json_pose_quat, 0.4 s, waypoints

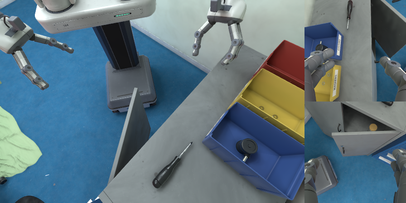R 527 -86 1126, 32 46 -83, 91 -40 12, 126, tips 0 -75 146, 12 74 147, -12 74 147. L 589 381 1116, 57 -30 -77, -75 -57 -33, 82, tips 0 54 146, 12 -46 147, -12 -46 147. Camera 859 177 1472, -41 1 -91, 18 98 -7
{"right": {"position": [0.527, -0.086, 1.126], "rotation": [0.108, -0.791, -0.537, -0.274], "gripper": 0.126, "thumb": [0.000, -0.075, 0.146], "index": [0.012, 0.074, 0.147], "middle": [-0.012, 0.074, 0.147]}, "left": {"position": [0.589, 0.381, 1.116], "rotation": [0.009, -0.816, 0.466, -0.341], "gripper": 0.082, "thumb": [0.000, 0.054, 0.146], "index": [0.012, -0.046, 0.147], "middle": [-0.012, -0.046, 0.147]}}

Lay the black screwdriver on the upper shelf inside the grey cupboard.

{"left": {"position": [0.667, 0.327, 1.077], "rotation": [0.021, -0.807, 0.471, -0.356], "gripper": 0.060, "thumb": [0.000, 0.040, 0.146], "index": [0.012, -0.036, 0.147], "middle": [-0.012, -0.036, 0.147]}}
